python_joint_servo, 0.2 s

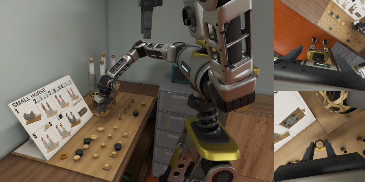R joints 88 52 -121 93 -110 58 94, 477 -331 77, 18 -17 -97, -68 -74 0, 34. L joints 154 22 -100 91 -30 104 -109, 274 56 582, 0 0 -100, 0 -100 0, 110. Torso joints 465. Base. Camera 333 674 648, -6 -92 -40, -100 5 3
right.servo_j([1.540, 0.908, -2.110, 1.627, -1.920, 1.009, 1.642])
right.gripper.move(0.034)
left.servo_j([2.695, 0.377, -1.749, 1.581, -0.521, 1.813, -1.898])
left.gripper.move(0.110)
torso.move(0.465)
base.move(0.000, 0.000, 0.000)

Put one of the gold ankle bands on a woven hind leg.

right.servo_j([1.611, 0.887, -2.057, 1.574, -1.819, 1.095, 1.543])
right.gripper.move(0.031)
left.servo_j([2.695, 0.377, -1.749, 1.582, -0.522, 1.813, -1.898])
